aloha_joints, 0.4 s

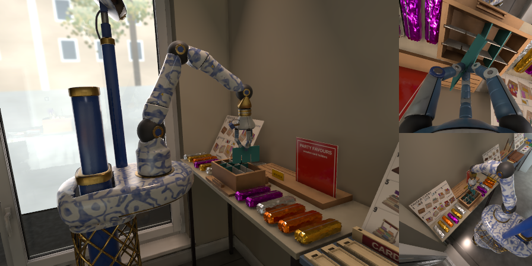R joints -19 20 -28 111 13 51 -94, 474 -33 179, 1 1 -100, 20 98 1, 0, tips 0 -9 146, 5 4 145, -5 4 146. Torso joints 540. Base. Camera -108 -944 449, 36 92 -18, 93 -38 -5
[-0.325, 0.356, -0.487, 1.938, 0.220, 0.893, -1.647, 0.00, 0.000, -0.009, 0.146, 0.005, 0.004, 0.145, -0.005, 0.004, 0.146, 0.540, 0.000, 0.000, 0.000]

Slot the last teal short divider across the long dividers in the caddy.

[-0.289, 0.284, -0.460, 2.031, 0.169, 0.862, -1.840, 0.21, 0.000, 0.017, 0.129, -0.023, -0.013, 0.119, 0.023, -0.013, 0.120, 0.540, 0.000, 0.000, 0.000]
